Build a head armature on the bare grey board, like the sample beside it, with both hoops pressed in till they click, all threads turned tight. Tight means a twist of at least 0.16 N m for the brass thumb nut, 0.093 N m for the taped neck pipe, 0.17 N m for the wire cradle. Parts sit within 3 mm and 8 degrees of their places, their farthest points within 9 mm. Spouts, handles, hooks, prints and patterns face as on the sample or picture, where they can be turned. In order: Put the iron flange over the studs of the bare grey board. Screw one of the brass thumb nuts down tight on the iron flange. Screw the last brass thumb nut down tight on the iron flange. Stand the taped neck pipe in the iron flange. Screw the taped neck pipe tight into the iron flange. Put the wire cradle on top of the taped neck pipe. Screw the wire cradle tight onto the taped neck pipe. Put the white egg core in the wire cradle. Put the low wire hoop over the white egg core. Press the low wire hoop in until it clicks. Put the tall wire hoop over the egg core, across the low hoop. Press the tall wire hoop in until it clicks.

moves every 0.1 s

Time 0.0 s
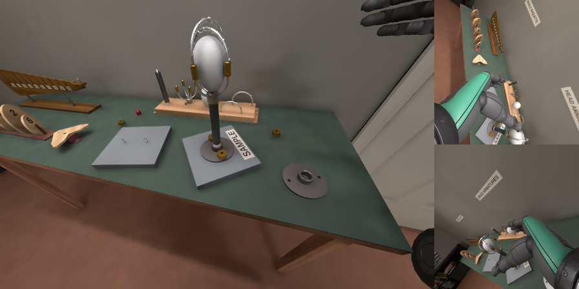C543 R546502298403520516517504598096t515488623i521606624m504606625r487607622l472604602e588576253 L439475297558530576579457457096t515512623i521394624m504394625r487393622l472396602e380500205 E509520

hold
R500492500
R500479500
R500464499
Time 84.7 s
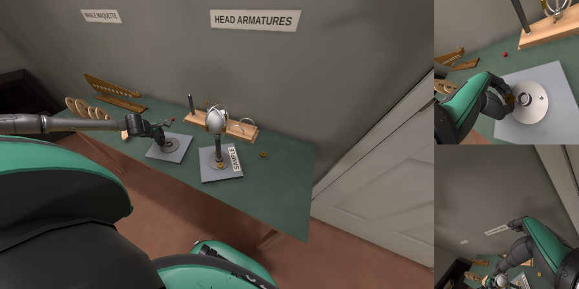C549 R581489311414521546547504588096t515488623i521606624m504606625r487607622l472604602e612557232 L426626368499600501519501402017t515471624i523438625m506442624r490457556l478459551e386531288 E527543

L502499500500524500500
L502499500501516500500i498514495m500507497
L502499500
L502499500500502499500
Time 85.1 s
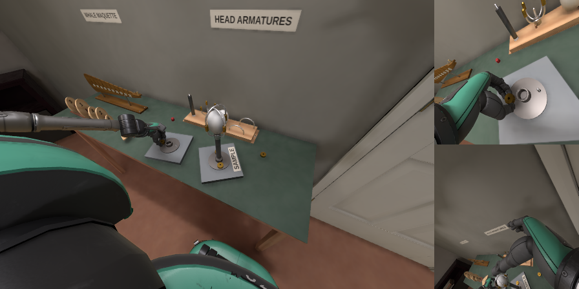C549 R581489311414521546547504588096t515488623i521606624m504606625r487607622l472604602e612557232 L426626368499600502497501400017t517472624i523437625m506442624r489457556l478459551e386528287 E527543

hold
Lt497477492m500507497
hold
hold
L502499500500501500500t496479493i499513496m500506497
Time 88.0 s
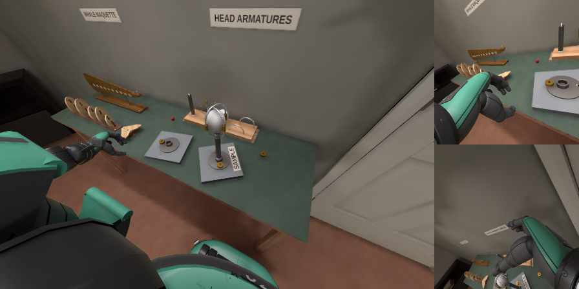C549 R581488311413521546547504588096t515488623i521606624m504606625r487607622l472604602e612556232 L396611345520592535533527410035t515478624i524428625m506428626r490460566l478461560e380536232 E527543

B499507500
B499513500
B498518500
B498523500
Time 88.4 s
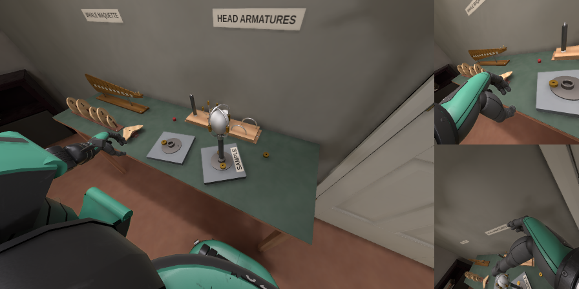C549 R581488311413521546547504588096t515488623i521606624m504606625r487607622l472604602e612556232 L396610345520592535533527410035t515478624i524428625m506428626r490460566l478461560e379536232 E527543

B498527500
B498531499
B497536499
B496540499
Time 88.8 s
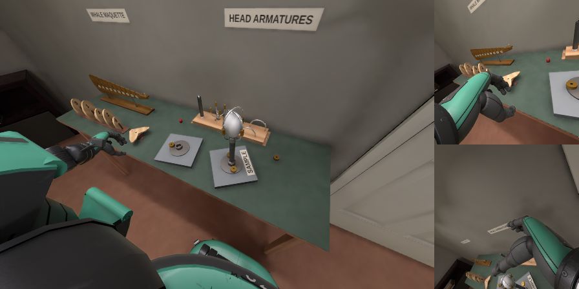C549 R581489311413521546547504588096t515488623i521606624m504606625r487607622l472604602e612556232 L396610345520592535533527410035t515478624i524428625m506428626r490460566l478461560e379536232 E527543

B496544500
B496547500
B495550500
L500500501 B495553500
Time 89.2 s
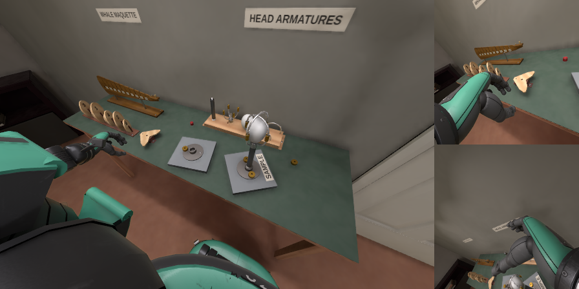C549 R581488311413521546547504588096t515488623i521606624m504606625r487607622l472604602e612556232 L396611345520592535533527410035t515478624i524428625m506428626r490460566l478461560e380536232 E527543

B495556500
B495558499
B495559499
B495561499
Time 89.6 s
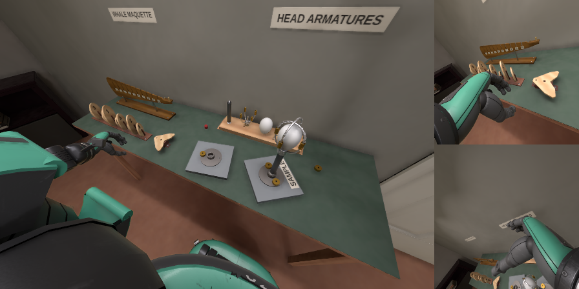C549 R581488311413521546547504588096t515488623i521606624m504606625r487607622l472604602e612556232 L396611346520592535533527410035t515478624i524428625m506428626r490460566l478461560e380536232 E527543

B495562500
B494562500
B494562500
B494562499
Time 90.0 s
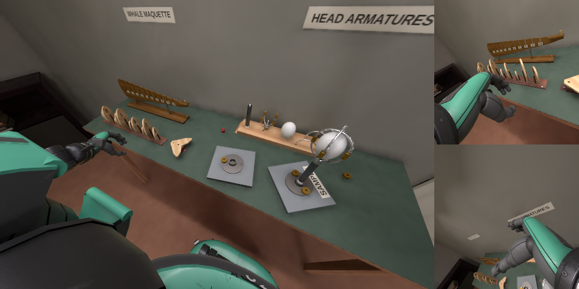C549 R581488311413521546547504588096t515488623i521606624m504606625r487607622l472604602e609556233 L396611345520592535533527409035t515478624i524428625m506428626r490460566l478461560e377536233 E527543

B495561499
B495560499
B495558500
B495556500
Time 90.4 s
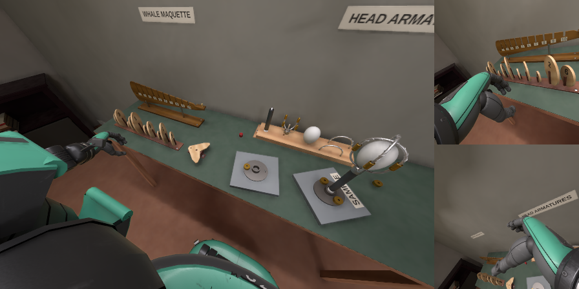C549 R581488311413521546547504588096t515488623i521606624m504606625r487607622l472604602e612556232 L396611345520592535533527409035t515478624i524428625m506428626r490460566l478461560e380536232 E527543

B495554500
B495552499
B496548499
B496544500
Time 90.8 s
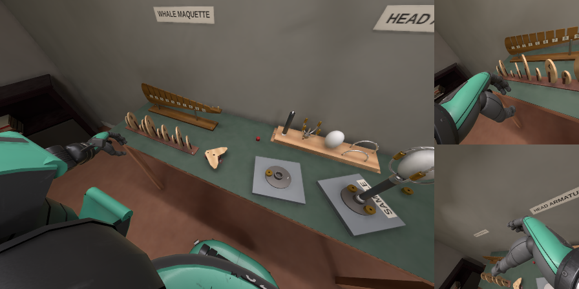C549 R581488311414521546547504588096t515488623i521606624m504606625r487607622l472604602e613556232 L396611346521592535533527409035t515478624i524428625m506428626r490460566l478461560e380536232 E527543

B497541500
B497537500
B497533500
B497529500
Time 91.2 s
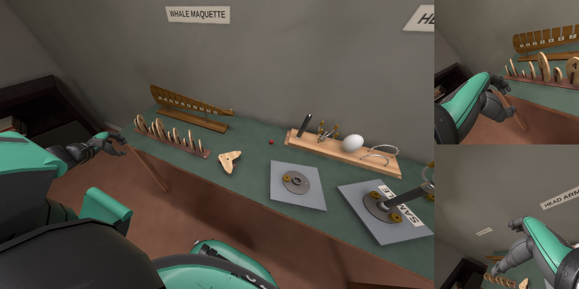C549 R581488311414521546547504588096t515488623i521606624m504606625r487607622l472604602e611556232 L396611345521592535533527409035t515478624i524428625m506428626r490460566l478461560e378536233 E527543

B498524500
B498519500
B499514500
B499509499
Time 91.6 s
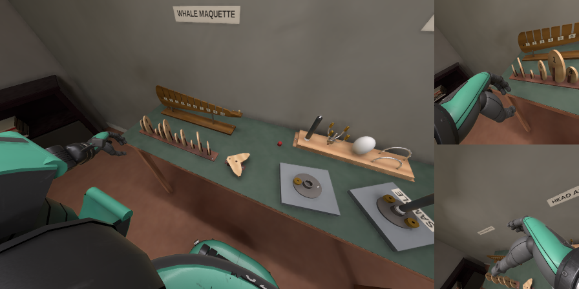C549 R581488311414521546547504588096t515488623i521606624m504606625r487607622l472604602e613556232 L396611345521592535533527409035t515478624i524428625m506428626r490460566l478461560e380536232 E527543

hold
hold
hold
hold
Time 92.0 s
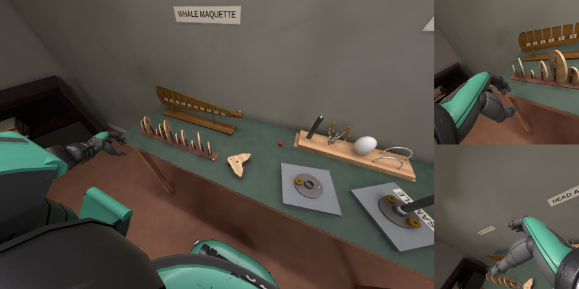C549 R581488311413521546547504588096t515488623i521606624m504606625r487607622l472604602e612556232 L396610346520592535533527409035t515478624i524428625m506428626r490460566l478461560e379536232 E527543

Ri501500500r500494501l500499500
Ri502500500m501500500r500467498l502482507
Rm502500500r502438474l505451500
Ri502500500m502500500r502444453l507437475
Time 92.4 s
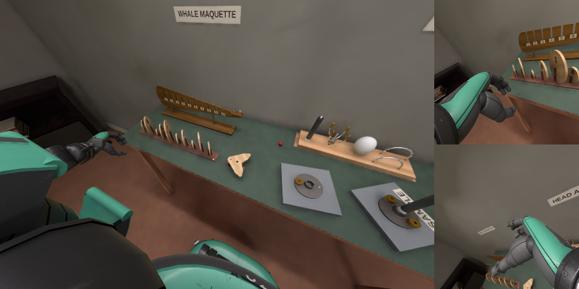C549 R581488311414521546547504588096t515488623i523605624m505606625r487572619l473584609e612556232 L396611346520592535533527409035t515478624i524428625m506428626r490460566l478461560e380536232 E527543

Rr503467451l505454453
Rr502492471l503482460
Rl500499479
Rl501500496
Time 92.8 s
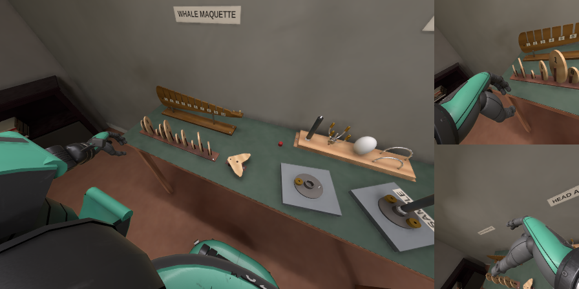C549 R581488311413521546547504588096t515488623i524605624m506606625r490539570l478538563e612556232 L396611346520592535533527410035t515478624i524428625m506428626r490460566l478461560e380536232 E527543

Rr500501496l501501496 E494499
E474497
Rr500500498l500500499 E442494
Rr500500499l500500499 E406491
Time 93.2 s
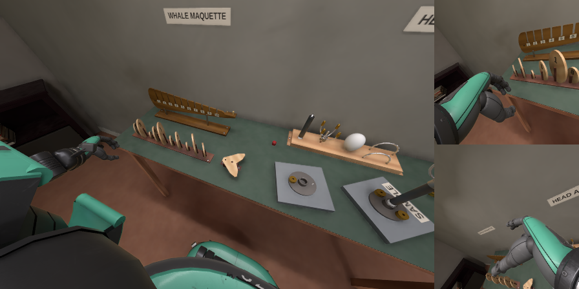C548 R574488317410521539540504591096t515488623i524605624m506606625r490540567l479539560e612556240 L388611337518592536540527412035t515478624i524428625m506428626r490460566l478461560e380536223 E522543

E377489
Rl500501500 E360487
E359487
E374488
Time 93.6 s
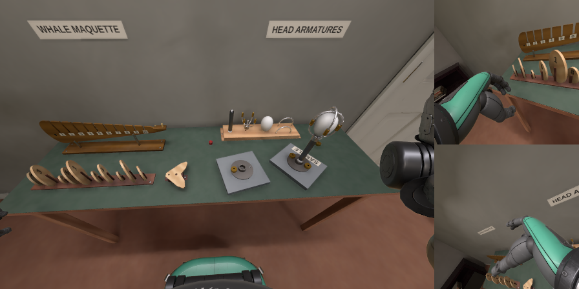C546 R521489341403521489490504599096t515488623i524605624m506606625r490540566l479539560e591557294 L349611267498592540578527443035t515478624i524428625m506428626r490460566l478461560e398537164 E492540

E403491
E441495
hold
hold
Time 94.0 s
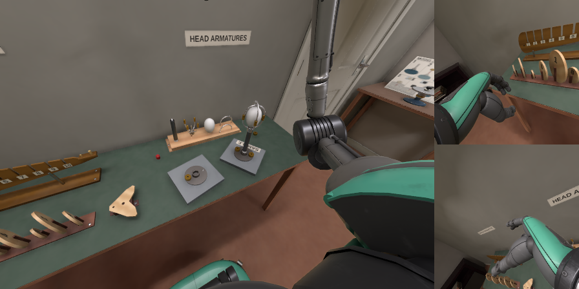C544 R484490342411521459459504591096t515488623i524605624m506606625r490540566l479539560e566558319 L344612216485592537592527472035t515478624i524428625m506428626r490460566l478461560e425538134 E474538

hold
hold
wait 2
R505509505501501498500t500503501i500494501m500497500
R511520512502502495500t500509501i500488501m500491500
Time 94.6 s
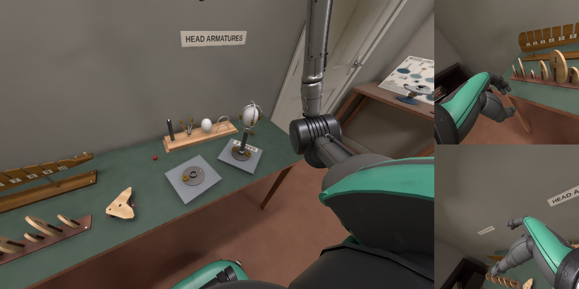C544 R483491342412522458458504591096t515488623i524604625m506606625r490540566l479539560e565558320 L345612214484592537592527473035t515478624i524428625m506428626r490460566l478461560e426538133 E473538

R518532519504503491500t500512501i500486501m500488500
R522539524505504489500t500511500i500488500m500488500
R524543527505504488500t500511500i500489500m500488500
R525544529505504488500t500513500i500489500m500488500
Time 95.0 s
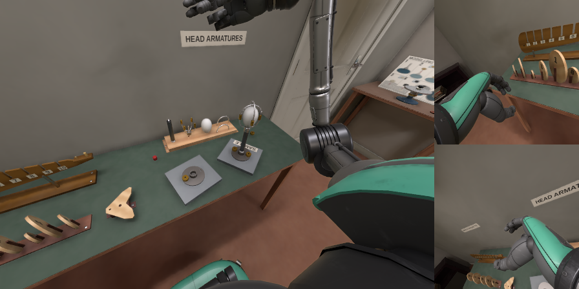C544 R491506351414536464463504593072t515502624i524587626m506591625r490540566l479539560e573563316 L345612214484592537592527473035t515478624i524428625m506428626r490460566l478461560e426538133 E473538

R524543530505504488500t500514500i500489500m500488500
R523543532505504487500t500512500i500495500m500488500
R523542532504504487500t500504500i500495500m500495500
R523543533504504487500t500503500m500495500
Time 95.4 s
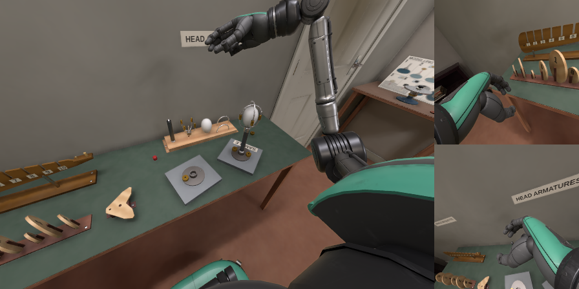C544 R501524364420552471468503595047t515516624i524578626m506577625r490540566l479539560e580565312 L345612214484592537592527473035t515478624i524428625m506428626r490460566l478461560e426538133 E473538

R523542533504504488500t500499500i500499500m500499500
R523541534504504487500t500510499i499495499m500494499r500500498l500500499
R523541534504504487500t500501500i500499500m500499500r499500500
R523542534504504487500t500506499i500496499m500496499r500500499
